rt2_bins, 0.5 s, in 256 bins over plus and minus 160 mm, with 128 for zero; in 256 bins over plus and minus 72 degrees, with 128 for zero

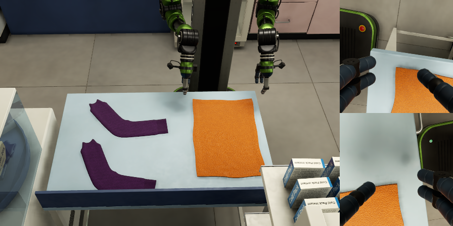R 396 -173 213, 0 -1 -100, -100 9 0, 52, tips 0 -35 145, 12 34 147, -12 34 147. L 393 175 214, 0 0 -100, 100 8 0, 51, tips 0 35 145, 12 -33 146, -12 -33 146. Base. Camera 1612 -251 1433, -65 0 -76, 0 100 0

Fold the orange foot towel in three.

0 140 165 100 128 128 133 149 128 128 128 128 128 128 128 128 128 140 94 100 128 128 121 150 128 128 128 128 128 128 128 128 128 128 128 128
